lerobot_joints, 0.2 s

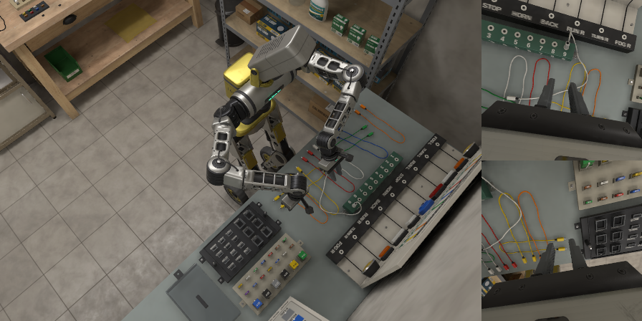R joints 119 49 -118 94 -72 84 39, 470 -270 1029, 0 0 -100, 0 -100 0, 28. L joints 109 5 -109 87 -97 70 84, 512 -38 1006, 45 0 -89, -1 -100 0, 28. Torso joints 417. Base. Camera 726 -736 2469, -34 29 -89, 71 70 -5
{"right_j1.pos": 118.9, "right_j2.pos": 49.5, "right_j3.pos": -118.0, "right_j4.pos": 94.0, "right_j5.pos": -71.7, "right_j6.pos": 83.7, "right_j7.pos": 39.0, "right_grip.pos": 25, "left_j1.pos": 109.1, "left_j2.pos": 5.1, "left_j3.pos": -109.1, "left_j4.pos": 87.4, "left_j5.pos": -97.2, "left_j6.pos": 69.8, "left_j7.pos": 84.4, "left_grip.pos": 25, "t1.pos": 417.1, "forward.pos": 0.0, "left.pos": 0.0, "turn_left.pos": 0.0}

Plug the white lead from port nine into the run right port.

{"right_j1.pos": 118.9, "right_j2.pos": 49.4, "right_j3.pos": -118.0, "right_j4.pos": 94.0, "right_j5.pos": -71.8, "right_j6.pos": 83.7, "right_j7.pos": 39.0, "right_grip.pos": 25, "left_j1.pos": 107.7, "left_j2.pos": 4.9, "left_j3.pos": -104.9, "left_j4.pos": 81.3, "left_j5.pos": -85.7, "left_j6.pos": 75.3, "left_j7.pos": 75.0, "left_grip.pos": 25, "t1.pos": 417.1, "forward.pos": 0.0, "left.pos": 0.0, "turn_left.pos": 0.0}
